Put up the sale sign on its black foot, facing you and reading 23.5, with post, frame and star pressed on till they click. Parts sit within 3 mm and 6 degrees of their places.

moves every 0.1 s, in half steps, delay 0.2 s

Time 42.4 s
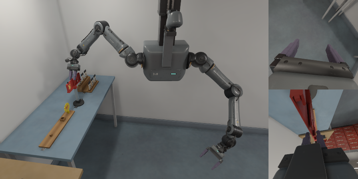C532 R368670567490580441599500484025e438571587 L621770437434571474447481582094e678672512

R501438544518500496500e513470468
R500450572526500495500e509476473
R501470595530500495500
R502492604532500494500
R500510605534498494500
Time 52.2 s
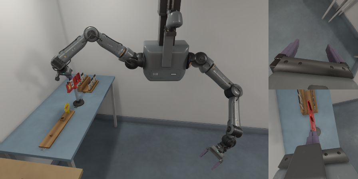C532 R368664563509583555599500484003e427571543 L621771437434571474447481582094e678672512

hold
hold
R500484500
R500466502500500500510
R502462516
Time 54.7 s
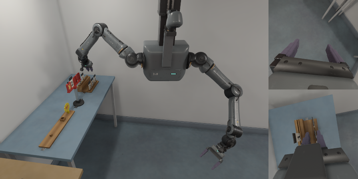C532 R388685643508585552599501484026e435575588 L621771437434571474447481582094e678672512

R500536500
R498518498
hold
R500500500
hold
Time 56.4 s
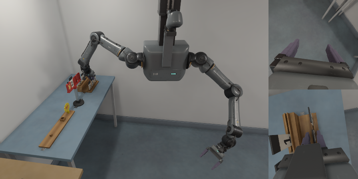C532 R388710644508586550599500484026e427591591 L621770437434571474447481582094e678672512

hold
hold
hold
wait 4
R500482500
R500460500e516472502
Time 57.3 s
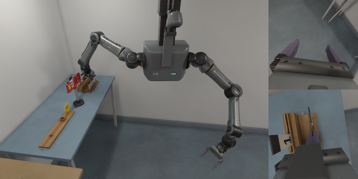C532 R388710644508586550599500484003e427591591 L621771437434571474447481582094e678672512

R500434500e524454499
R500416498e529442491
R499402494e534436484
R500396486e536434478
R499396470e535436470
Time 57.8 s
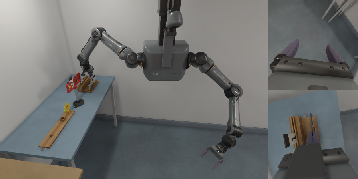C532 R388697644507586550599501485003e432581591 L621770437434571474447481582094e678672512

R497404454e532442464
R493420434e524452459
R491432422500502498500e515458450
R490446425e506462425
R488456433e498466390
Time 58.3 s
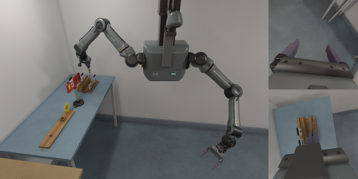C532 R387670633507586551599501485003e442564582 L621771437434571474447481582094e678672512

R489460439e494474358
R489458441e494488344
R490458445e495508346
R488456443e496526356
R480454430e497542365
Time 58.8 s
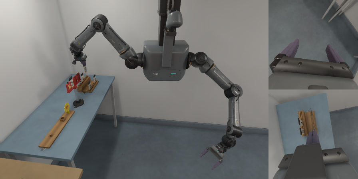C532 R385657616508586551599500484003e442556549 L621771437434571474447481582094e678672512

R472452417500500500500e497552382
R463460408e496550412
R457472406e496538444
R456484412e497524470
R459496424e497512488
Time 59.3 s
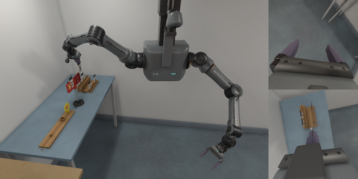C532 R378644593508585552599500484003e441568514 L621770437434571474447481582094e678672512

R472510451e495510494
R488518479e492512497
R495514494e494508499
hold
hold
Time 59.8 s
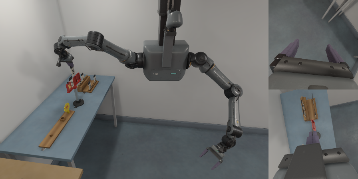C532 R370644577509586551599500484003e440573509 L621771437434571474447481582094e678672512

R500510502
R500518504
R500522502
R500524500
R500534500
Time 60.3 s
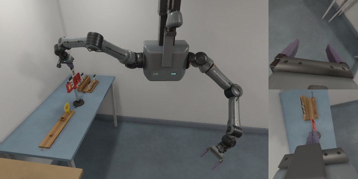C532 R370646577508586551599500484003e439574509 L621771437434571474447481582094e678672512

R500546502
R500548502
R500546502
R500538502
R500526502
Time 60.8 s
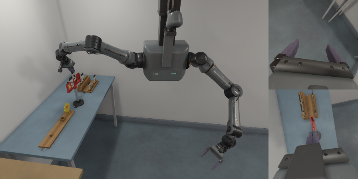C532 R370657577508586550599500484003e436578508 L621770437434571474447481582094e678672512

R500516502
R500510502
hold
R500502502
hold
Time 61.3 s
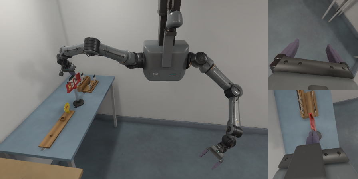C532 R370664577508586550599500484003e434581508 L621770437434571474447481582094e678672512

hold
R500502502502500500513
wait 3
R500500500
hold
hold
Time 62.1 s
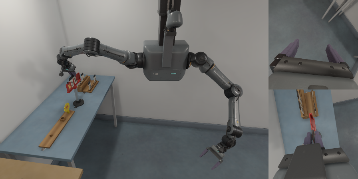C532 R370664577508586551599500484016e434581508 L621771437434571474447481582094e678672512

hold
R500482500
R500464504500500500510
R496458523
R493466549
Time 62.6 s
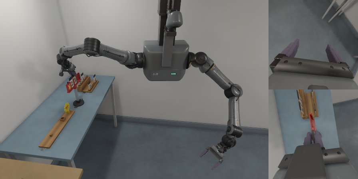C532 R370663577508586551599500484016e435581507 L621771437434571474447481582094e678672512

R488486576
R486510594
R487530598502500500500
R487540596504500500500
R484546592
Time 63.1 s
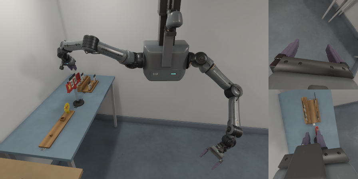C532 R367657593509586551599500484026e430580516 L621771437434571474447481582094e678672512

R484550590504498502500
R486556588504498502500
R487562580504500500500
R487570566
R489572548502498502500
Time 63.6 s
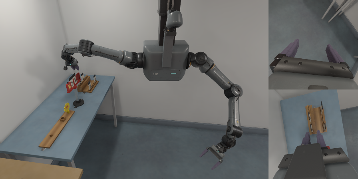C532 R363670619509584554599500484026e418591533 L621771437434571474447481582094e678672512

R495558527
R497538508
R498518500
R498506498
hold
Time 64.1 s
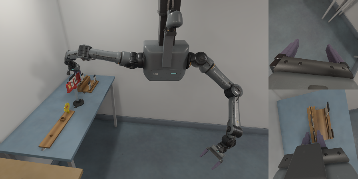C532 R361687630509583555599500484026e412603543 L621770437434571474447481582094e678672512

hold
R500512500
R500524500
R502534500502500500500
R500538500
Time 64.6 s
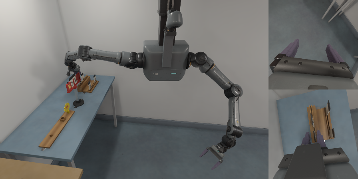C532 R361689630508583555599500485026e412604543 L621771437434571474447481582094e678672512

R500532500
R500522500
R500510500
hold
hold
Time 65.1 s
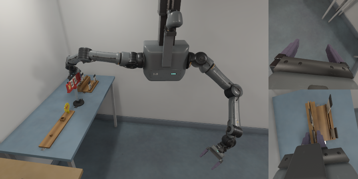C532 R361697630508583556599500484026e411608544 L621771437434571474447481582094e678672512

R500500500500500500474
hold
hold
hold
hold
hold
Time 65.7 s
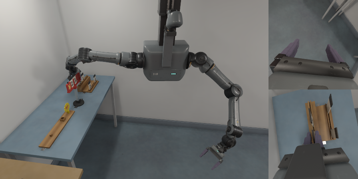C532 R361697630508583556599500485009e411608544 L621771437434571474447481582094e678672512

hold
hold
R500482500
R500462498
R499438492
R504420483
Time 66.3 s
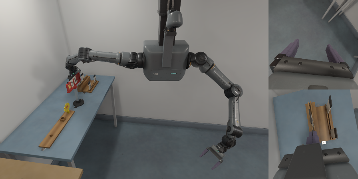C532 R361695630508583556599500485003e411607544 L621770437434571474447481582094e678672512

R509410469e518454460
R513408454
R516408448500502498500
R516408448
R514408448
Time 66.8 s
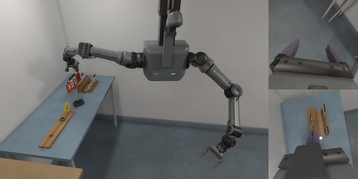C532 R363674623508583556599501485003e416595534 L621771437434571474447481582094e678672512

R512410446
R516414442
R521424433498502498500
R524450425
R526478425
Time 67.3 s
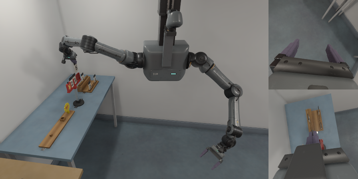C532 R368647605509583555599500484003e426581522 L621771437434571474447481582094e678672512

R518502448
R507516477
R502514496
R500508500
hold
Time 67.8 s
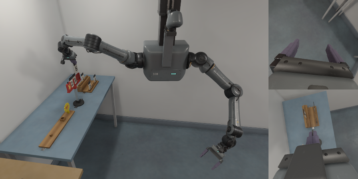C532 R372644592510583555599500483003e435577511 L621770437434571474447481582094e678672512

hold
hold
hold
R500506500502500502500
R500514500
R502518498
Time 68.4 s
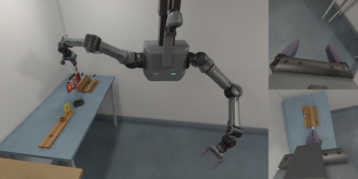C532 R372645592510583555599500483003e435577511 L621771437434571474447481582094e678672512

R500524500
R500534500
R500544500
R500550500
R500548500
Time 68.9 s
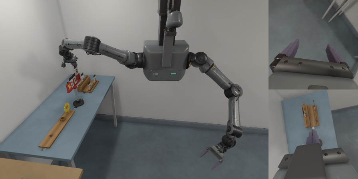C532 R372651592509583556599500483003e434580510 L621771437434571474447481582094e678672512

R500536500
R500526500
R500516500
R500510500
hold
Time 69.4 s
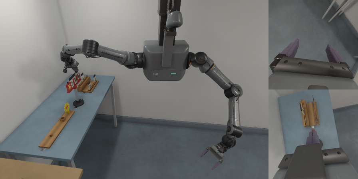C532 R372662592509583556599500483003e431584509 L621770437434571474447481582094e678672512

hold
hold
R500500500500500500513
hold
hold
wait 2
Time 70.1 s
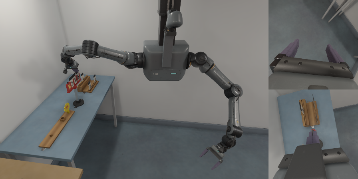C532 R372664592509583556599500483003e430585509 L621771437434571474447481582094e678672512

hold
hold
hold
hold
R500480500e504500496
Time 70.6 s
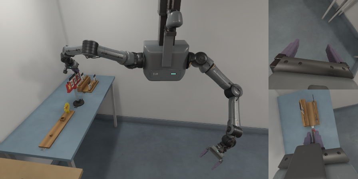C532 R372664592509583556599500483016e430585509 L621771437434571474447481582094e678672512

R500462496500500500516
R493454475
R486456451
R479468424
R475482404
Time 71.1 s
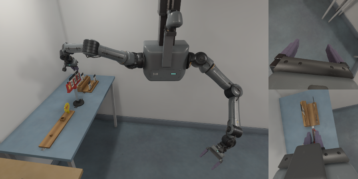C532 R372657590509583556599501483016e433583508 L621771437434571474447481582094e678672512

R472496396
R472512396
R474524398496500500500
R476530398492500501500
R479538400492500501500
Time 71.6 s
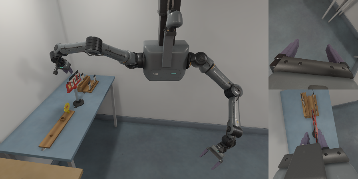C532 R366653567509583556599501483032e438579504 L621771437434571474447481582094e678672512

R479548406492500501500
R481568424490500501500
R486586445490498501500
R491600471
R495606492496500500500
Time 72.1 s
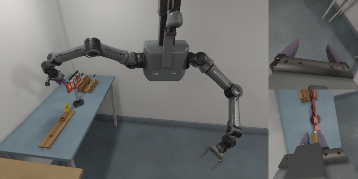C532 R359666538509586549599500483032e435582505 L621770437434571474447481582094e678672512

R498604504
R499596508
R501570506e484532504
R500542502e491512507
R500518498e497500506
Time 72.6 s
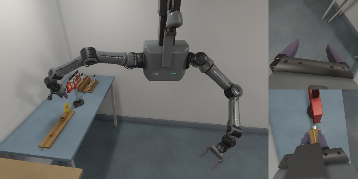C532 R358694535508588547599499484032e428597505 L621771437435571474447481582094e678672512

R498506500e498498504
Re500496502
R500500500
hold
hold
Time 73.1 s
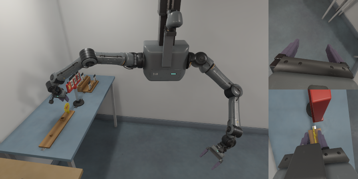C532 R358700535508588547599500484032e426598506 L621770437434571474447481582094e678672512

R500512500
R500528500e493510507
R502548500500498502500e487518512
R502564498e483530514
R500562500e483534514
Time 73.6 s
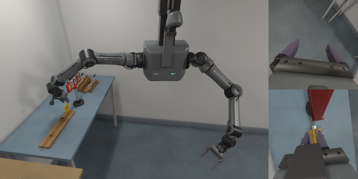C532 R358704535508588547599500484032e425600507 L621770437434571474447481582094e678672512

R500548500
R500534500
R498522498498500500500
R500512500
hold
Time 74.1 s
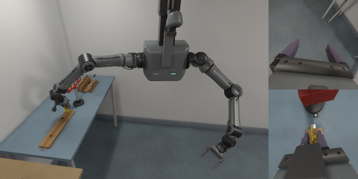C532 R358717535507588547599500485032e421608510 L621771437434571474447481582094e678672512

hold
R500498498500500500468
hold
R498500500
hold
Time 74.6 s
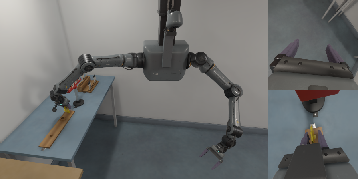C532 R358719535507588546599500485032e421609510 L621771437434571474447481582094e678672512

hold
hold
hold
hold
R500484500
R500462500
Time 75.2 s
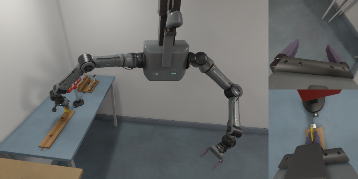C532 R358719535507588546599500484007e421609510 L621771437434571474447481582094e678672512

R496440498
R488424499
R484410502
R485402506
R487398510
